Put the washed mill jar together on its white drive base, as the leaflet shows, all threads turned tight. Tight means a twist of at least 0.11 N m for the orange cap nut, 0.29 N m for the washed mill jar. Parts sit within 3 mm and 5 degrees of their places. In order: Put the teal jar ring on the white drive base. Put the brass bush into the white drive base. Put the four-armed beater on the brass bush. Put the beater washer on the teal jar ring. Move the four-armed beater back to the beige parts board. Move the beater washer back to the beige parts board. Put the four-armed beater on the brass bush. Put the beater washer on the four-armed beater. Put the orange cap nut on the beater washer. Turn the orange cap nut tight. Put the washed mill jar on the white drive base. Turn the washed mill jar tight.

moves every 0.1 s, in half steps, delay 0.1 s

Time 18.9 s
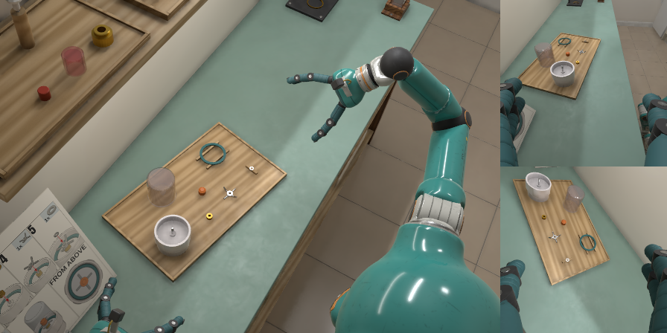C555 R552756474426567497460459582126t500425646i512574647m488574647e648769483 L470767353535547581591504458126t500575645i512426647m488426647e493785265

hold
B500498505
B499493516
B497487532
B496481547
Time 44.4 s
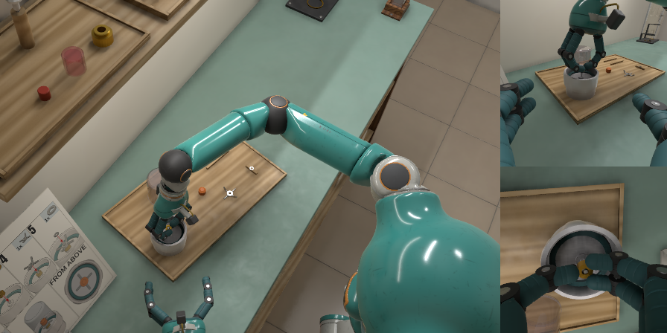C555 R475810418491599490434487426006t500487629i512510630m488510630e535763474 L484801377481517597598500520108t500563645i512438647m488438647e540794260

Rt500497500i500503500m500503500
Rt500496500i500505500m500505500
Rt500498500i500505500m500505500
Rt500499500
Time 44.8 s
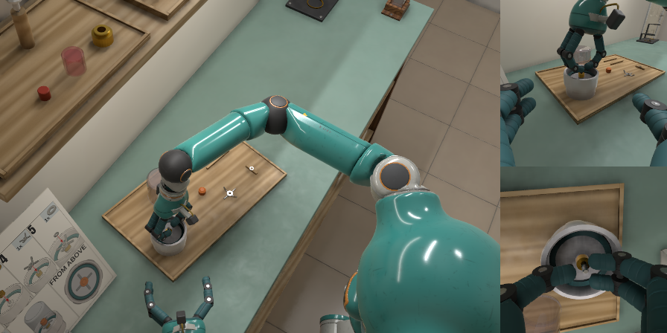C555 R475810418491599490433487426013t500483630i512513631m488513631e535763474 L484801377481517597598500520108t500563645i512438647m488438647e540794260

hold
hold
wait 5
R503476501500498500500t500497500i500503500m500503500
R509454509500496504500
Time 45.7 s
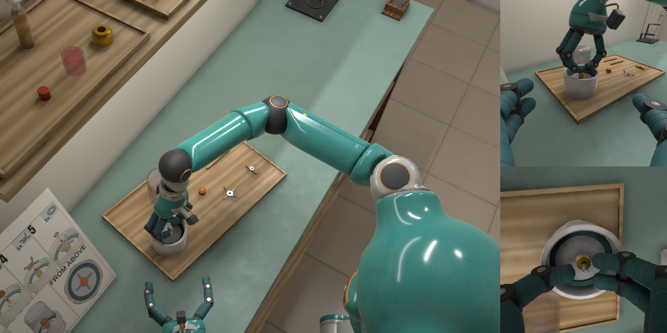C555 R475810418492599490434487426016t500483630i512516631m488516631e535763474 L484801377481517597598500520108t500563645i512438647m488438647e540794260

R532456533505494522500
R557474559508492538500e587472595
R571492574512486546500
R573502573513480543500
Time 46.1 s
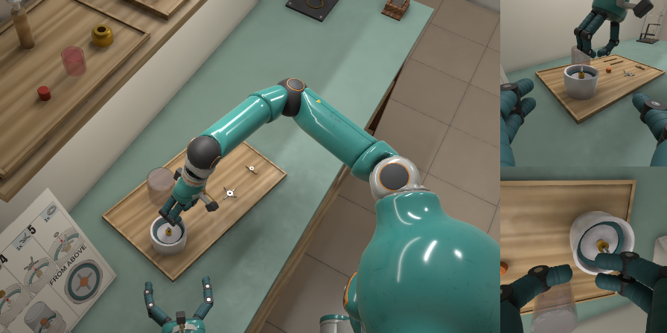C555 R483802427473596493441477422021t500480630i512519631m488519631e544758485 L484801377481517597598500520108t500563645i512438647m488438647e540794260

R571512569515476526500
R569516570514476506500
R565524570511476483500
R560532566508478462500
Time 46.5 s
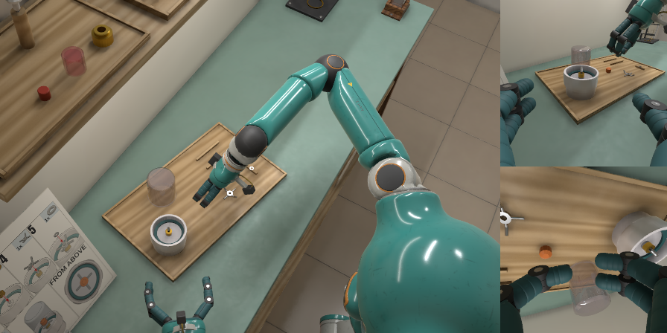C555 R498805442460592496459478412021t500480630i512519631m488519631e568751501 L484801377481517597598500520108t500563645i512438647m488438647e540794260

R552546559502482452500
R541556549500486451500
R524556530500490464500
R512550514499494480500
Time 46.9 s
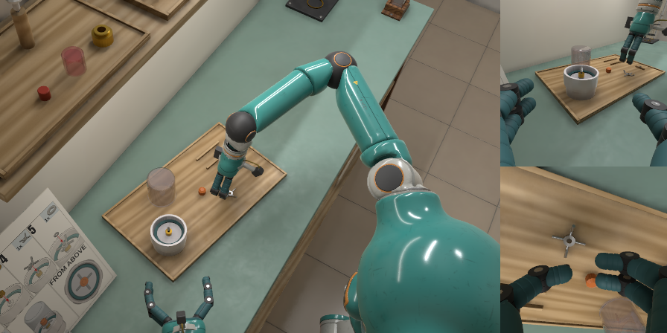C555 R509815454492600495466493406021t500480630i512519631m488519631e573750503 L484801377481517597598500520108t500563645i512438647m488438647e540794260

R505530504501498493500
R501510502501500497500
hold
hold
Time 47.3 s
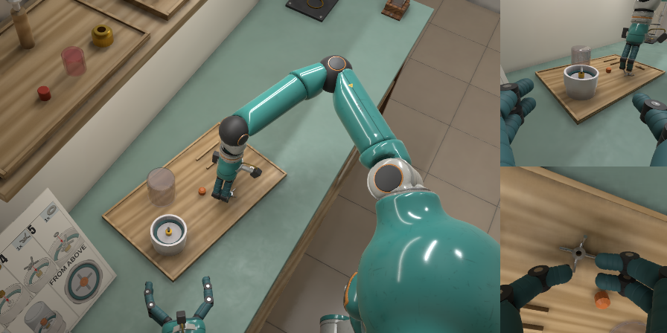C555 R510821455498600495467495406021t500480630i512519631m488519631e571754502 L484801377481517597598500520108t500563645i512438647m488438647e540794260

R504514503501504502500
R507528505501508502500
R506526504
R503516501
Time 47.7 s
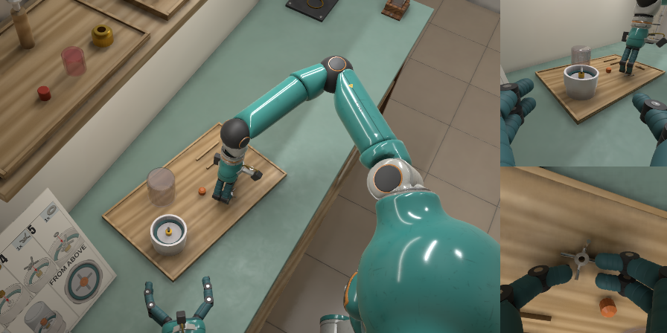C555 R511824456498600495464495407021t500480630i512519631m488519631e571754503 L484801377481517597598500520108t500563645i512438647m488438647e540794260

R500510500
R500504500
hold
hold
Rt500506500i500495500m500495500
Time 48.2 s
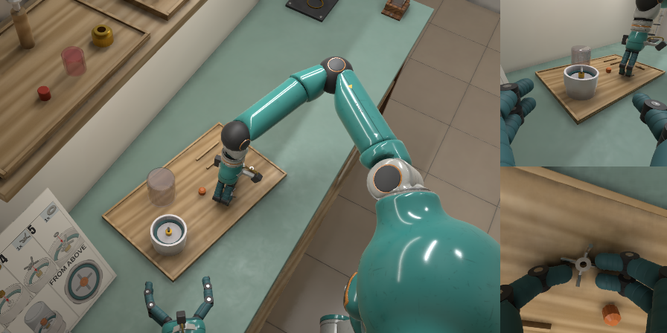C555 R511826456498600495464495407021t500480630i512519631m488519631e571755503 L484801377481517597598500520108t500563645i512438647m488438647e540794260

hold
Rt500506500i500495500m500495500
Ri500495500m500495500
Rt500503500i500495500m500495500
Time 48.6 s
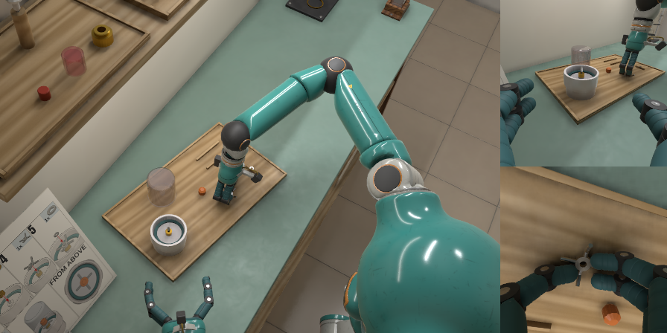C555 R511826456498600495464495407010t500486630i512514631m488514631e571755503 L484801377481517597598500520108t500563645i512438647m488438647e540794260

hold
Rt500500499i500499499m500500499
Rt500501497i500497497m500499498
Rt500503497i500496497m500498498
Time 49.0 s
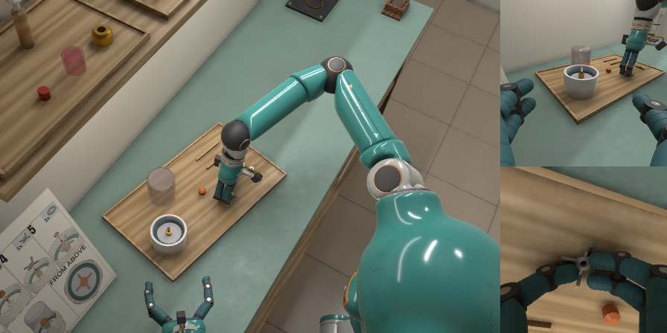C555 R511826456498600495464495407008t500487630i512513631m488511630e571755503 L484801377481517597598500520108t500563645i512438647m488438647e540794260

hold
R500498500t500505498i500495498m500497499
R500494500
R500488500
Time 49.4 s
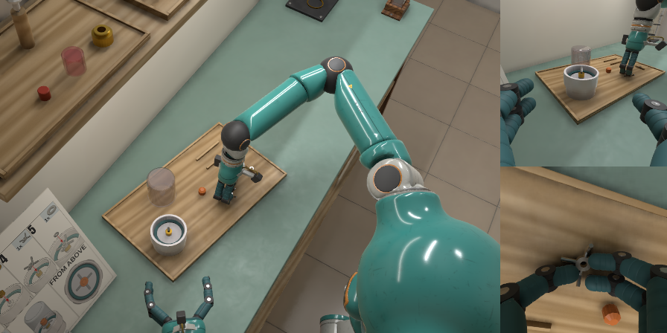C555 R511826456498600495464495407006t500487629i512513631m488508629e571755503 L484801377481517597598500520108t500563645i512438647m488438647e540794260

R500484500i500493497
R500486500m500499500
hold
hold
